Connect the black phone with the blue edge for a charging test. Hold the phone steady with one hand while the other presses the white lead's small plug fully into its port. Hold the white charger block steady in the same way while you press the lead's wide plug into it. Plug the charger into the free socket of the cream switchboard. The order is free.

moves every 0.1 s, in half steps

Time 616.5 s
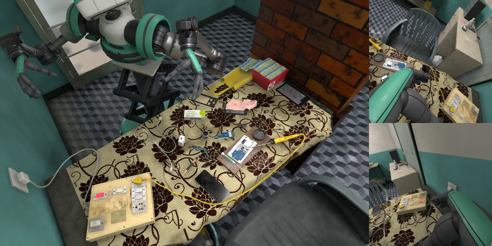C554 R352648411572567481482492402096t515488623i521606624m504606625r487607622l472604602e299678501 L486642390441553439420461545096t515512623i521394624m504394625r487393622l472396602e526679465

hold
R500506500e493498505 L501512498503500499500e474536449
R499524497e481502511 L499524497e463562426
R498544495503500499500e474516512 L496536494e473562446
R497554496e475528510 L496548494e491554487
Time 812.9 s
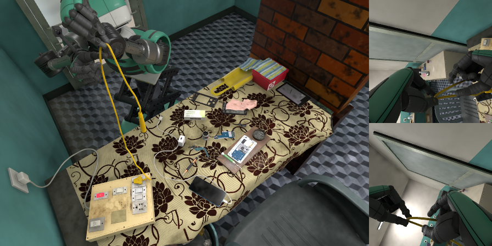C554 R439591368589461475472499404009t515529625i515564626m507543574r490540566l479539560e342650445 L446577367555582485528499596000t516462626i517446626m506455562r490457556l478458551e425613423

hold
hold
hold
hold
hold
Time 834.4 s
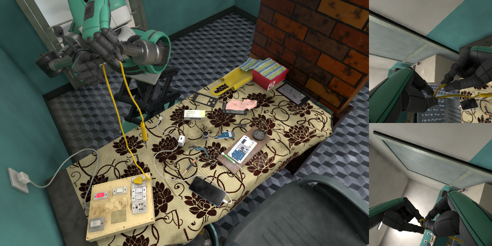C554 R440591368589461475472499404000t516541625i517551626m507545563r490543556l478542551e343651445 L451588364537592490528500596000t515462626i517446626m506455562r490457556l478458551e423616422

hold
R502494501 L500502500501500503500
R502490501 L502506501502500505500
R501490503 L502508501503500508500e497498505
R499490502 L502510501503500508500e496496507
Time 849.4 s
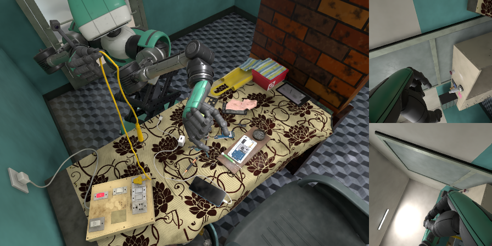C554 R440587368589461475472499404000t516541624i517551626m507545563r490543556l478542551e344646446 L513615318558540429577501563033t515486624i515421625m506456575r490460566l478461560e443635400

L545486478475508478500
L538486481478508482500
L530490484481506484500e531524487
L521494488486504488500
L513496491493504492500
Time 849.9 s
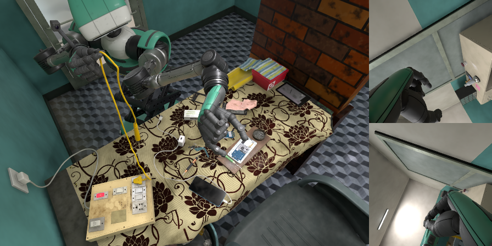C554 R440587368589461475472499404000t516541624i517551626m507545563r490543556l478542551e344646445 L521612313558520421581500559033t515486624i515421625m506456575r490460566l478461560e450640397

L505494498496502496500
L503496504
hold
L500500500
hold
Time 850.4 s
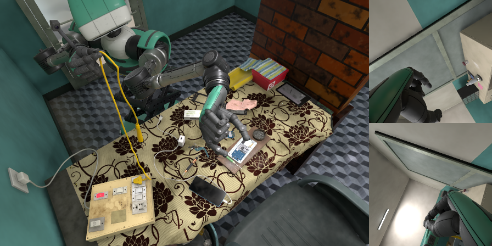C554 R440587368589461475472499404000t516541624i517551626m507545563r490543556l478542551e344646445 L522611313558517420581500558033t515486624i515421625m506456575r490460566l478461560e451640397

hold
hold
hold
hold
hold
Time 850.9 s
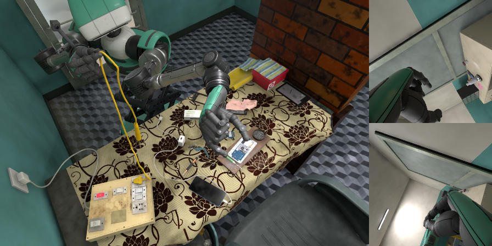C554 R440587368589461475472499404000t516541624i517551626m507545563r490543556l478542551e344646445 L522611313558517420581500558033t515486624i515421625m506456575r490460566l478461560e451640397

hold
hold
hold
hold
hold
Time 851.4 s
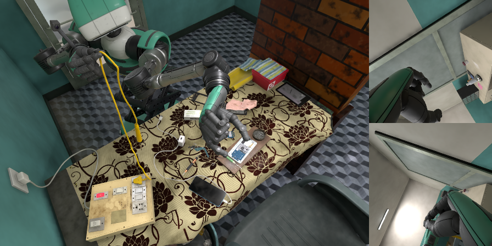C554 R440587368589461475472499404000t516541624i517551626m507545563r490543556l478542551e344646445 L522611313558517420581500558033t515486624i515421625m506456575r490460566l478461560e451640397

hold
hold
L504496504499498502500
L513490509498494504500e508506497
Re496492503 L526484515496490507500e515508496
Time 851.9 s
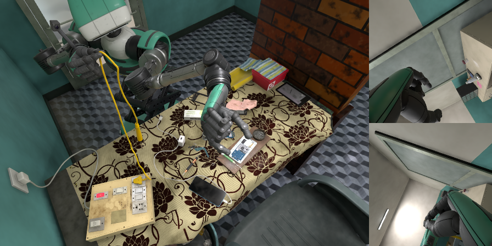C554 R440587368589461475472499404000t516541624i517551626m507545563r490543556l478542551e344646445 L523610314559518422579502561033t515486624i515421625m506456575r490460566l478461560e452641397

L536480518493488510500e520508496
L546470525489484513500e524512496
R501500503 L551464532487480513500e532518494
L555456537484476514500e534520495
L555446541480476517500e542522496
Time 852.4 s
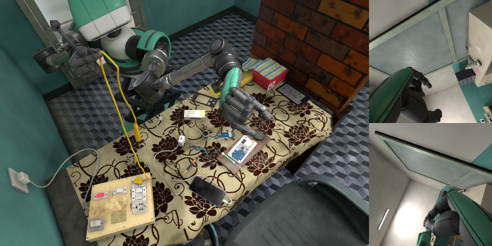C554 R440587368589461475472499404000t516541624i517551626m507545563r490543556l478542551e344645446 L536601321570518431567518572033t515486624i515421625m506456575r490460566l478461560e459644396

L551440546478476518500e548526497
L544432547474476516500e552526499
L533428546471480517500e555530503
L517426542468484515500e563532505
L500424536466488514500e567532509
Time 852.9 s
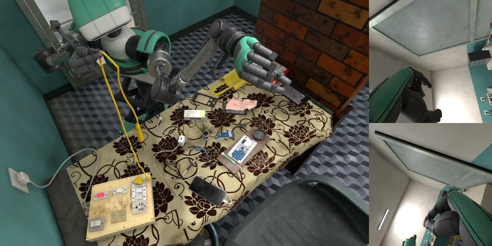C554 R440587368589461475472499404000t516541624i517551626m507545563r490543556l478542551e344646446 L545583333579514440549545575033t515486624i515421625m506456575r490460566l478461560e473650396

L483426525467494512500e571532515
L465432512466502510500e572530521
L448440496467508508500e576528527
L435448483466516505500e582528537
L426460469465524503500e588524547
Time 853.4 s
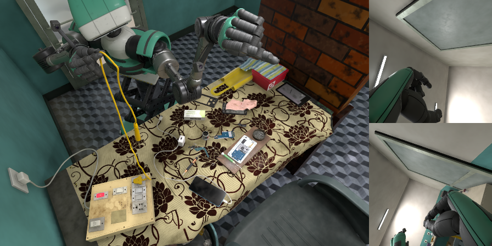C554 R440587368589461475472499404000t516541624i517551626m507545563r490543556l478542551e343646446 L534568333576504435546566559033t515486624i515421625m506456575r490460566l478461560e492658402

L422476459465532498500e592516557
L424502451470538496500e591512568
L429522451476542495500e584502573
L434536458480538486500e571496572
L437540470480530472500e559492565
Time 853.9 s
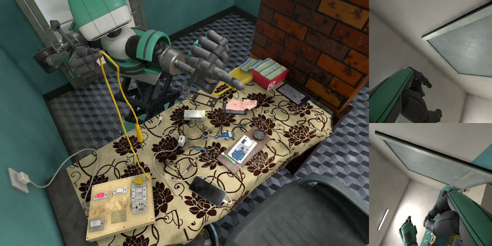C554 R440587368589461475472499404000t516541624i517551626m507545563r490543556l478542551e344645446 L514569321552484416562574525032t515486624i515421625m506456575r490460566l478461560e513660418

L434540485478526460500e546490559
L428548495478524451500
L425560503482526446500
L426578510487528446500
L431592517492532449500e526480547
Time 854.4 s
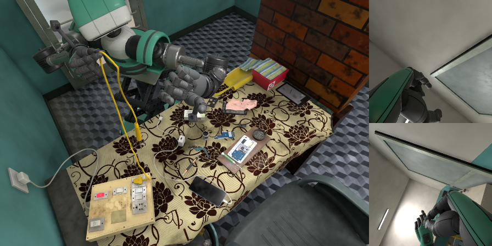C554 R440587368589461475472499404000t516541624i517551626m507545563r490543556l478542551e344646446 L493585319515454412591541494032t515486624i515421625m506456575r490460566l478461560e522656431

L440604526496534453500e521488542
L448614532503538454500e517486542
L459620538507538459500e514480538
L470620543512536463500e512480535
L479614550514536467500
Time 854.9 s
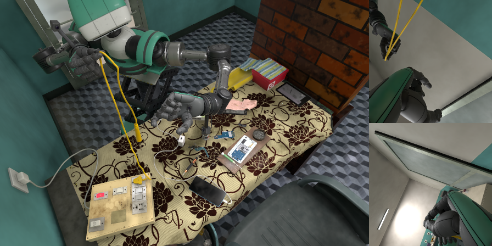C554 R440587368589461475472499404000t516541624i517551626m507545563r490543556l478542551e344646446 L482612327476459412594512468032t515486624i515421625m506456575r490460566l478461560e527652442

L487608556515534470500
L495598558515532474500
L502586559515530479500
L504576555515526483500
L505564552516522486500
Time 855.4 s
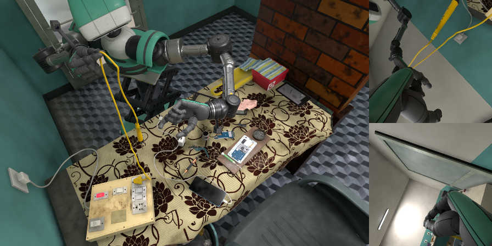C554 R440587368589461475472499404000t516541624i517551626m507545563r490543556l478542551e343646446 L480637342446479418584500445032t515486624i515421625m506456575r490460566l478461560e529647450

L508552547513520487500
L507540539510516489500
L507530530508512493500
L504520520506508496500
L504508511
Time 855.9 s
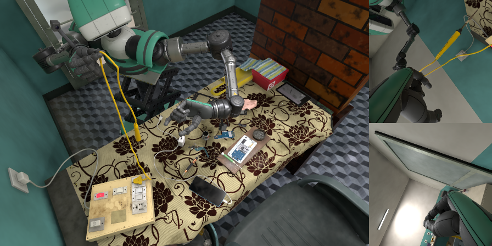C554 R440587368589461475472499404000t516541624i517551626m507545563r490543556l478542551e343646446 L482648351435491424576500435032t515486624i515421625m506456575r490460566l478461560e529645453

L500502504501502498500
hold
hold
hold
hold
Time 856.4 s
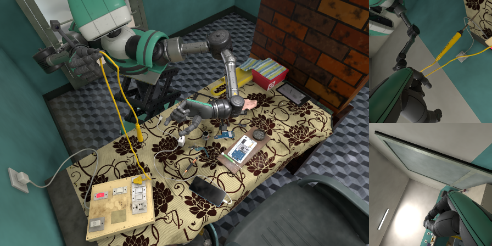C554 R440587368589461475472499404000t516541624i517551626m507545563r490543556l478542551e344646446 L482648352435492425576500434032t515486624i515421625m506456575r490460566l478461560e529645453

hold
hold
L499496502
hold
hold
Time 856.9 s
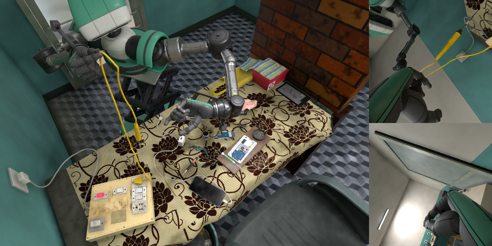C554 R440587368589461475472499404000t516541624i517551626m507545563r490543556l478542551e344646446 L482648352435492425576500434032t515486624i515421625m506456575r490460566l478461560e529645453

hold
hold
hold
hold
hold
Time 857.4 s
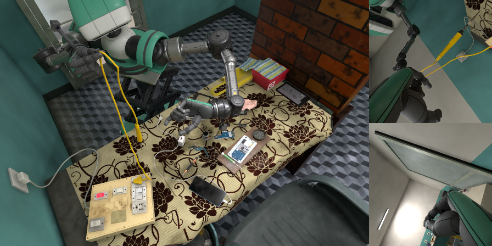C554 R440587368589461475472499404000t516541624i517551626m507545563r490543556l478542551e344646446 L482648352435492425576500434032t515486624i515421625m506456575r490460566l478461560e529645453

hold
hold
hold
hold
hold
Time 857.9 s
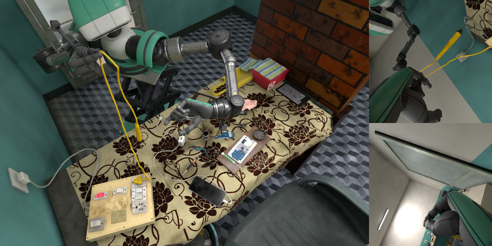C554 R440587368589461475472499404000t516541624i517551626m507545563r490543556l478542551e344646446 L482648352435492425576500434032t515486624i515421625m506456575r490460566l478461560e529645453

hold
hold
hold
hold
hold
